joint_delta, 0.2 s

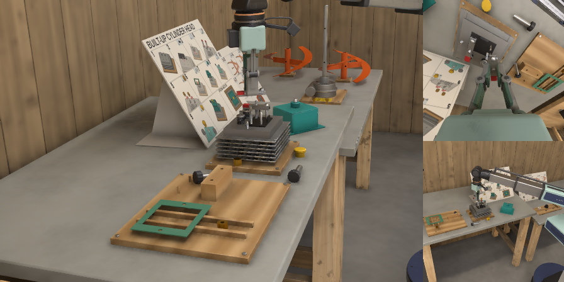R joints -50 98 172 169 0 -98 21, 557 610 163, 0 0 -100, -49 87 0, 12. Torso joints 604. Base. Camera 205 1755 446, 35 -88 -32, -94 -35 -4

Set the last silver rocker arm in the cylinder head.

R510499497497501501714488 B500500500
